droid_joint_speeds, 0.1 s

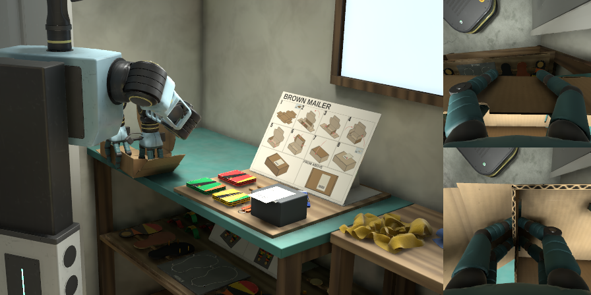R joints 55 4 -65 61 49 -93 -4, 509 -24 872, -4 -5 -100, 60 79 -6, 0, tips 18 -7 130, 19 7 130, -19 7 131, -19 -6 131. L joints 68 22 -86 64 73 -76 -84, 552 132 867, 1 -1 -100, 60 80 0, 59, tips 18 38 131, 19 -38 131, -19 -39 131, -19 38 131. Torso joints 773. Base. Camera -1335 -969 1561, 90 34 -28, 35 -93 2

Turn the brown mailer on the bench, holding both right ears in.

[0.05, -0.02, 0.04, 0.00, 0.03, -0.03, -0.02, 1.00, 0.000, 0.000, 0.000, 0.000, 0.000, 0.000, 0.000, 0.000, 0.000, 0.000, 0.000, 0.000, 0.02, 0.00, 0.01, -0.01, 0.01, -0.02, -0.02, 0.46, 0.000, 0.000, 0.000, 0.000, 0.000, 0.000, 0.000, 0.000, 0.000, 0.000, 0.000, 0.000, -0.001, 0.000, 0.000, 0.00]
